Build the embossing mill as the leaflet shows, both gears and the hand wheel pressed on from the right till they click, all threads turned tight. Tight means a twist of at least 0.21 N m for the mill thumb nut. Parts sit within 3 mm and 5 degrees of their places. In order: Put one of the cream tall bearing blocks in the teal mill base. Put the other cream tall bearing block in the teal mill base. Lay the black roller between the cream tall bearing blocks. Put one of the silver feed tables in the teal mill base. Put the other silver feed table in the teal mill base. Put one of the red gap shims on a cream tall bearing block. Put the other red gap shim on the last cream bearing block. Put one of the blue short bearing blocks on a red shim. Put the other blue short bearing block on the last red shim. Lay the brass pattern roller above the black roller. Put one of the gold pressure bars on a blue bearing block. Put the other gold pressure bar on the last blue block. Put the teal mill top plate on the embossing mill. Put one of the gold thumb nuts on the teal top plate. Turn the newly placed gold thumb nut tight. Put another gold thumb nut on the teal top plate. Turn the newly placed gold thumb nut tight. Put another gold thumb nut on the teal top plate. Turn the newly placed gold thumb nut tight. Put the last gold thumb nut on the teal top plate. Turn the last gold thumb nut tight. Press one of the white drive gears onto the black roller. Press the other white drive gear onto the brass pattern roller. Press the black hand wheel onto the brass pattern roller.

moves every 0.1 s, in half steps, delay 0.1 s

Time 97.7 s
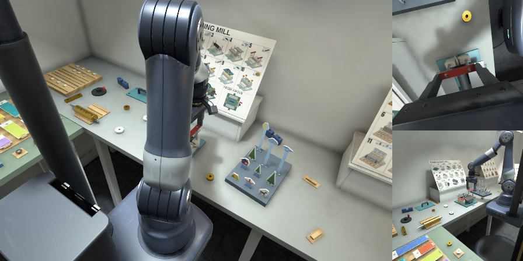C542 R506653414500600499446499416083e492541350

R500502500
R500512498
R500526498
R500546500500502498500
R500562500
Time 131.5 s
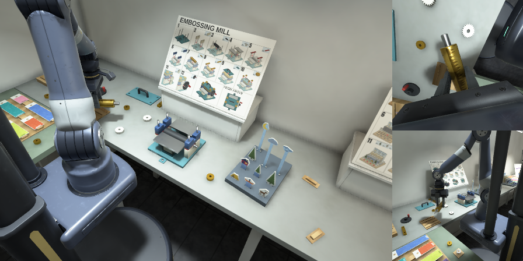C542 R410657455499600500513500401034e419541395

R590472464500418498500
R587474465498416498500
R585478465498418498500
R585480465500418498500
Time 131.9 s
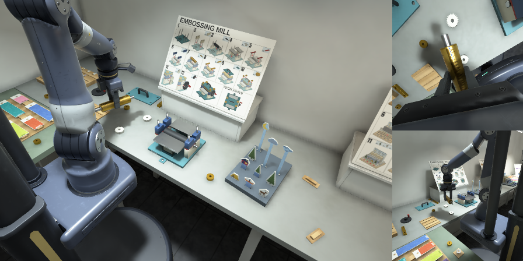C542 R429651447500600500569500428034e423539383

R585482465500418498500
R587482465500416498500
R587482465498418498500
R589482466498418498500
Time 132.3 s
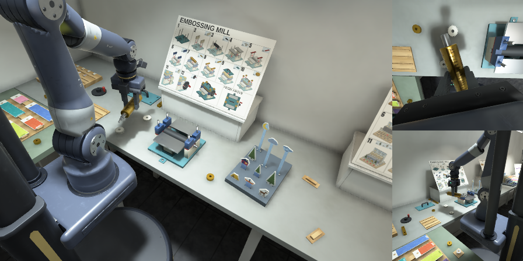C542 R448648440500600500598501482034e423539376

R593484465500416498500
R598486462500416498500
R605490459498418498500
R612496456498422498500
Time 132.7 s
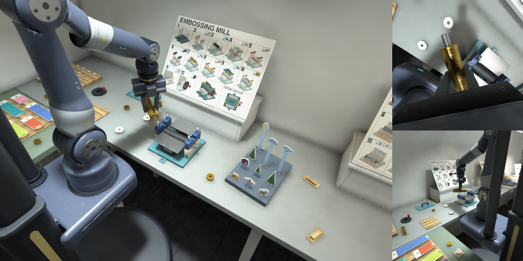C542 R468645432500600501590500544034e424539376

R612504456500426498500
R590522464500442498500
R560538476498462498500
R534542487498480498500
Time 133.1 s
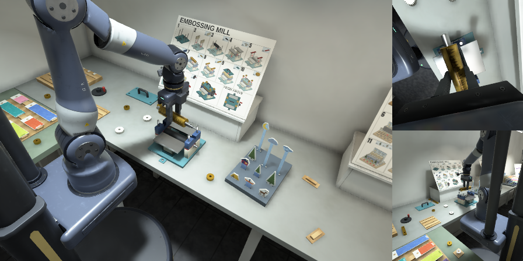C542 R489648423500600500559500581034e432539382

R513534497
R500518500
hold
R500498500
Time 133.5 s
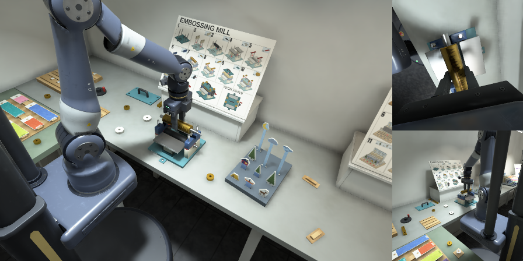C542 R492654422500600500554500584034e438540386

hold
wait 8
R498500498500498502500
R498506498
R500508498502498502500
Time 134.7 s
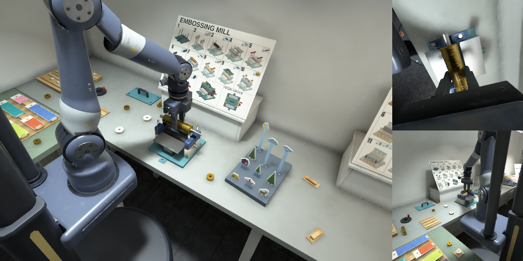C542 R492655422500600500554500584034e438540386

R500508500
R500508500
R500508498
R500508498
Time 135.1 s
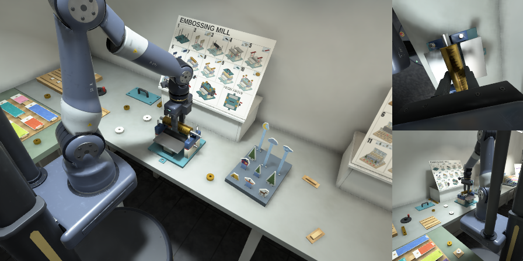C542 R492657422499600500553500585034e440541387

R500508500
R498508500
R498508498
R500508498
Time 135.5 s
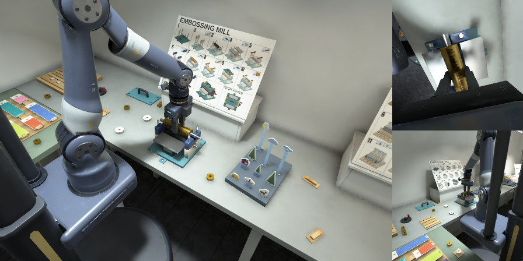C542 R492659422499600500553500585034e442541388

R500510500
R500508500
R500508500
R500506498
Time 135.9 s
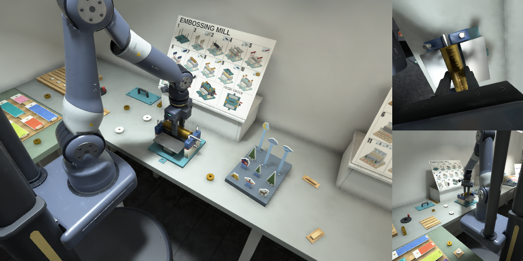C542 R492662422499600500553500585034e443542389

hold
hold
R498500500500500502510
hold
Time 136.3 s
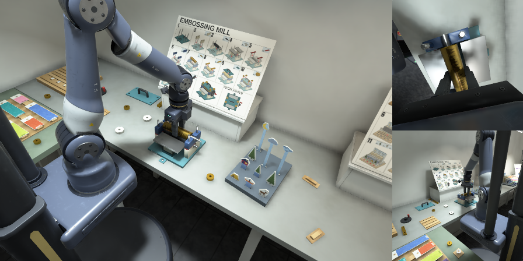C542 R492663422499600500553500585034e444542390

hold
hold
hold
hold
R500484500
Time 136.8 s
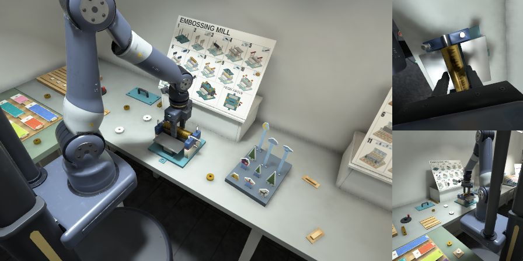C542 R492663422499600500553501585044e444542390

R498468500
R489448504
R475436513
R444444533500502500500
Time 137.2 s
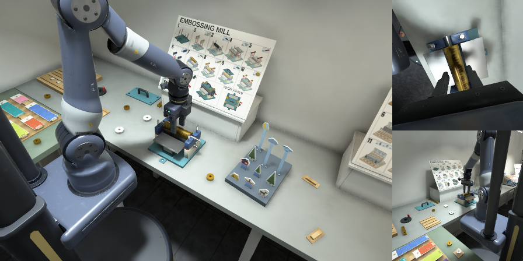C542 R491657423499600500553501585044e440541387

R413462551500502500540
R397480560500502500540
R391492561500504500540
R389500562502504502540
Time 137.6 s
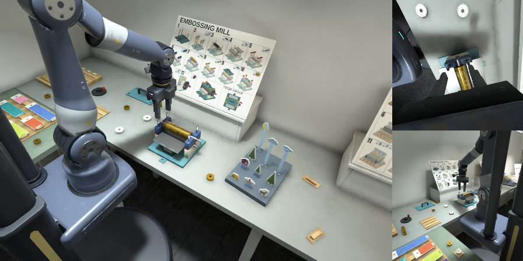C542 R474647433500600500555500584057e428539381

R390504564502504502534
R388510564
R391512563502504502500
R388514564502504502500
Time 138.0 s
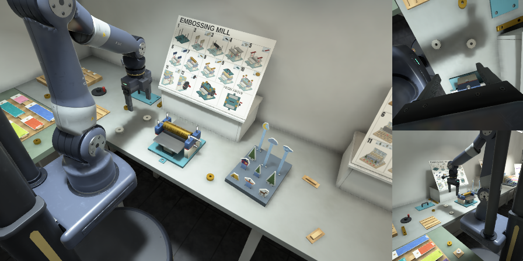C542 R450648447500600500557500582093e426539382

R388516566500504502500
R390518564500504502500
R390518564502504502500
R390520564502504502500
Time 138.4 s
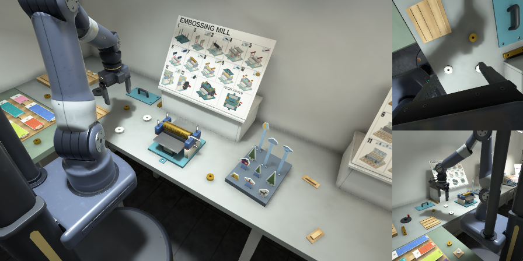C542 R425651461501600499559500581100e423540394

R390522564502504502500
R390522564502504502500
R392524563500504500500
R392526563500504500500
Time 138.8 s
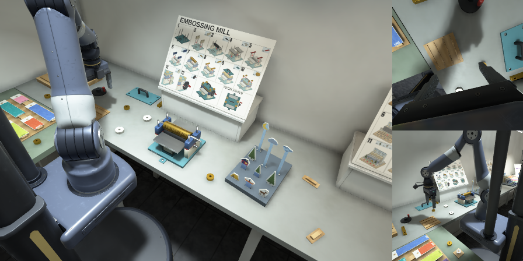C542 R401656475500600500562500579100e416545409

R391530563
R393532561502502502500
R395538561502504502500
R406544556
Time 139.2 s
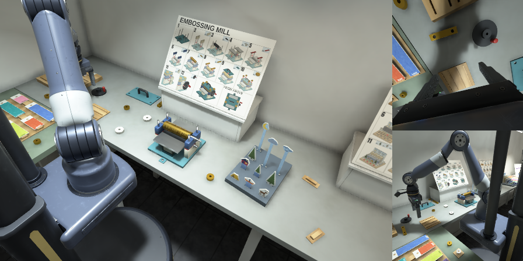C542 R377662488501600500563500577100e403555423

R423548545
R453542529
R477532513
R493518505
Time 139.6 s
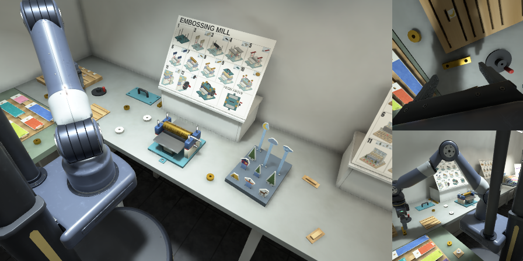C542 R361671498501600500564500577100e393566434

hold
hold
hold
hold
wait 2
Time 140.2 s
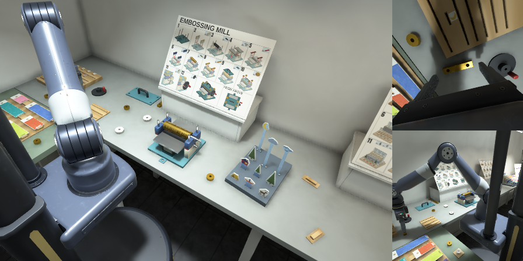C542 R360674499500600500564500577100e392568435

hold
R500506498
R502516498
R502528498
R502534498498500500500
R500530498
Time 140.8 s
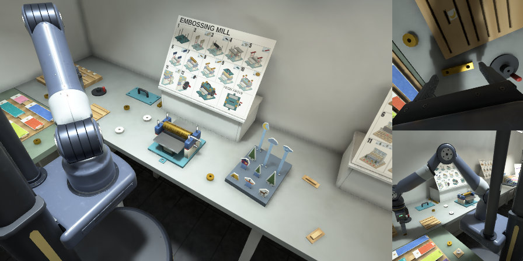C542 R360677499500600500564500577100e392569436

R500518500
R500508498
R502502498
hold
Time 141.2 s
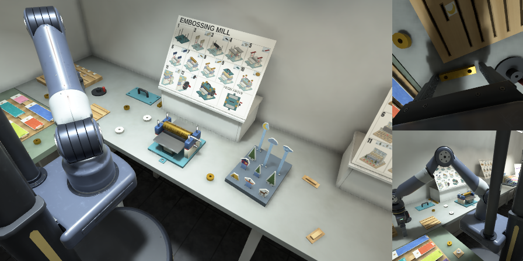C542 R360682499501600499564500577100e391572438

R500498498500500500473
R500498498
hold
hold
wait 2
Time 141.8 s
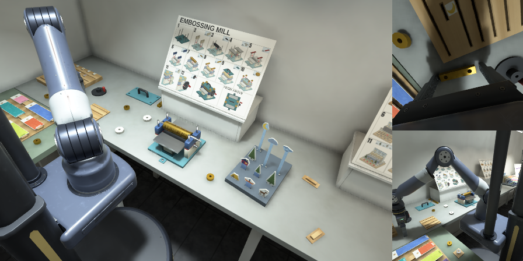C542 R360682498501600499564500577097e391572438

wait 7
R502498498
hold
hold
hold
R501482496
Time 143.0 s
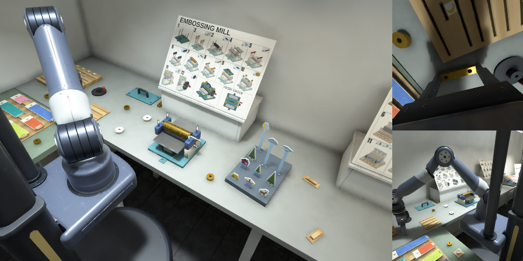C542 R360682498501600499564500577084e391572438

R507462495
R528440483502498500500
R552426468
R577426453500498500500
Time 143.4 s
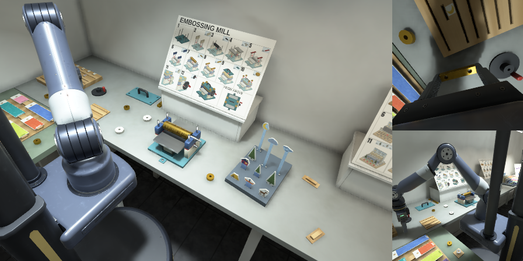C542 R362675497500600500564500577084e393567435

R596438445
R607446439500498500500
R610452436500496500500
R610458434498496500500
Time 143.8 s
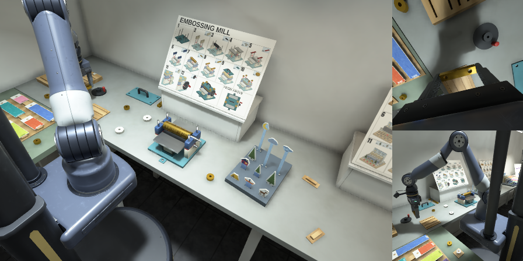C542 R382661486500600500563500578084e406552421

R612462434498496500500
R612466436500496498500
R612468434500496498500
R612470434498496498500
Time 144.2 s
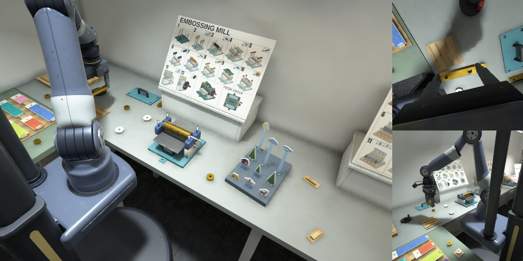C542 R406653472499600500560500580084e418543404

R614472434498496500500
R614472434500496500500
R615474432500496498500
R615478432500496498500
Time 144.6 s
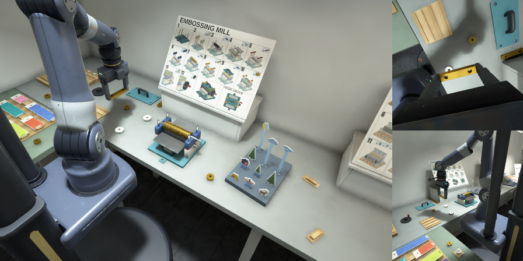C542 R431646458499600500558500582084e424539388

R616480435498496498500
R618484435498496498500
R614490436
R607500439500498498500
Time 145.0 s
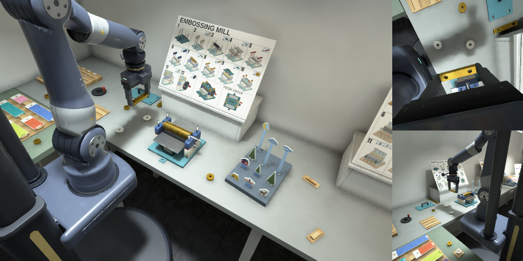C542 R456642444499600501555500583084e425539379

R593512448
R563522464498498498500
R532524482
R513516495
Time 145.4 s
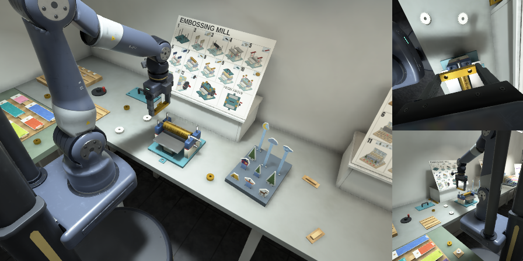C542 R475644433499600501554500584084e427539380

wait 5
R500500500
hold
R500500500
hold
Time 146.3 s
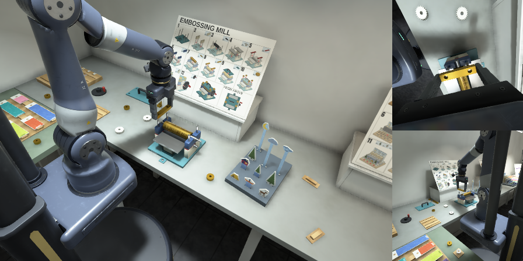C542 R476647432500600500554500584084e429539382

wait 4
R500506500498500500500
R498514500498500498500
R498518500
R500518498
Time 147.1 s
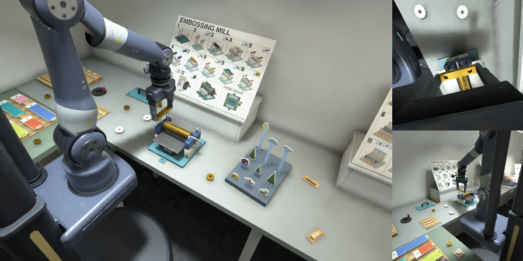C542 R476649432501600500554500584084e430539383

R502518498
R500516500
R500510500
hold
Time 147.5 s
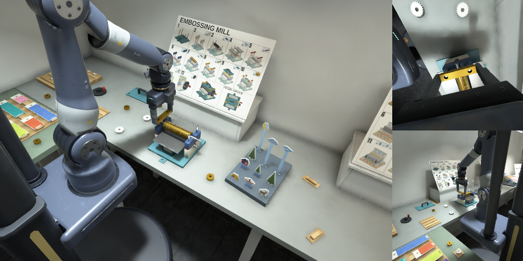C542 R476653432501600500554500584084e432539385

hold
hold
R500508500
R500520500498500500500
R500524498
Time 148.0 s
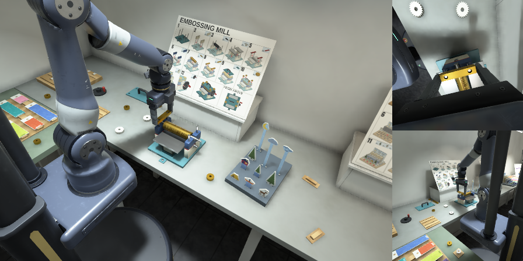C542 R476654432501600500554500584084e432540385

R500522498
R500512498
R500504500500500500510
R500500500500500500509
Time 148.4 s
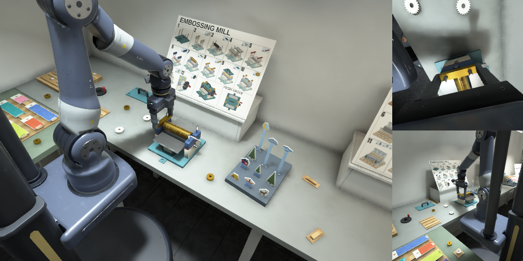C542 R476659432501600499554500584084e435540388

hold
hold
hold
hold
R500484498
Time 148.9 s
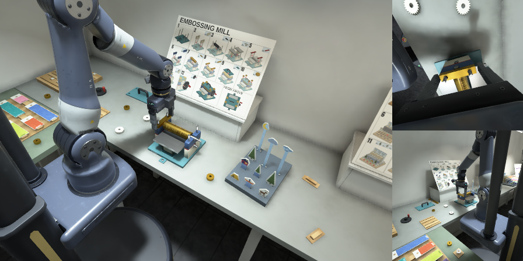C542 R476659432501600499554500584093e435540388

R500468498
R498450500
R497438497500504500500
R482448480502516502500
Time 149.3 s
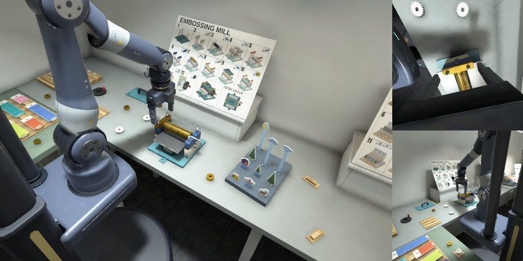C542 R476650432501600499554500584093e431539385

R463466461503530505500
R438484448507548506500
R415500447509566508507
R411520475510574508500
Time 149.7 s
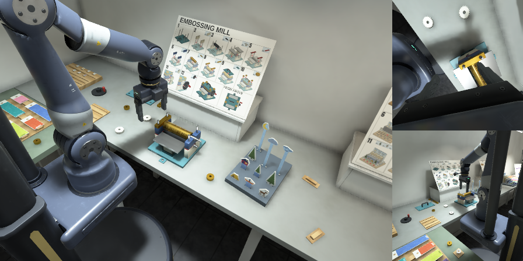C542 R466644424498600503576499565093e420539372

R422534510511576506500
R443540545513576507500
R465540570513578505500
R485536581514580501500
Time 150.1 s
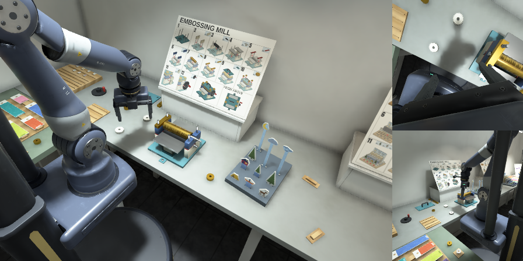C542 R451651428499599513599500513100e415540364

R497532583515580499500
R505526581515576497500
R510524578513574495500
R515520573511572494500
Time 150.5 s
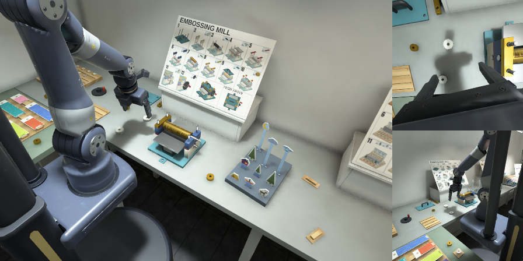C542 R450658445511597520589499455100e424539377

R518518571512568492500
R519518572510570490500
R523518572508574490500
R527518573509576488500
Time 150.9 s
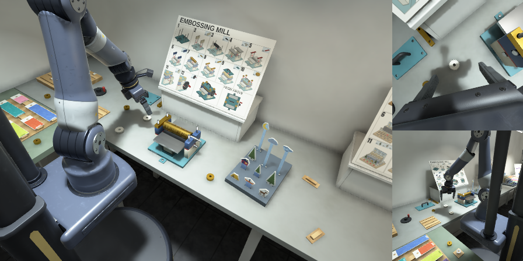C542 R454662461528595516554499416100e427541395

R531518576507580487500
R533518583503580486500
R537518586501578486500
R541520586499574485500
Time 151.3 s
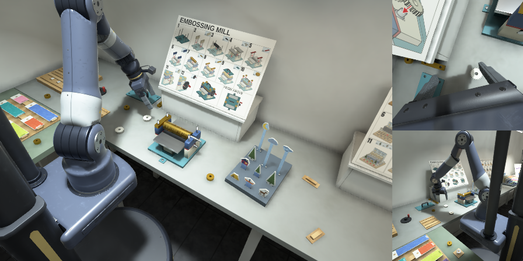C542 R461666479542591497496499400100e428550419

R542520583498564489500
R536520569500550492500
R523518544499530494500
R512512521501514496500
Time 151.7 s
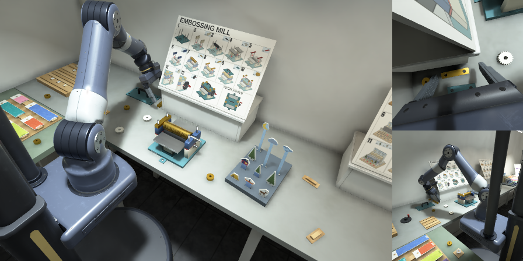C542 R469671495543587477454499411100e433567441

hold
R502498500
hold
hold
hold
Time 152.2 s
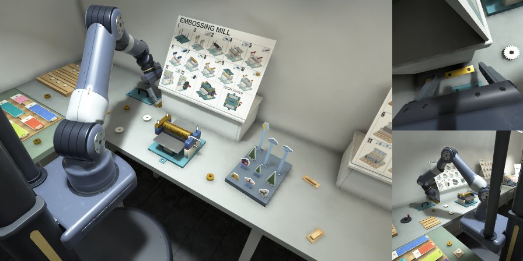C542 R470673497544587475450500413100e434571444

hold
R501498496
R501496496
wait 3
R500506498
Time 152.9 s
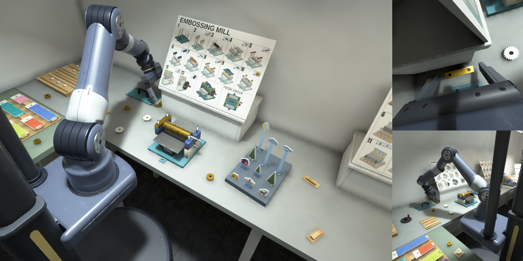C542 R470672497544587475450500413100e434570444

R500516498
R500528498498498500500
R500534498
R500530498
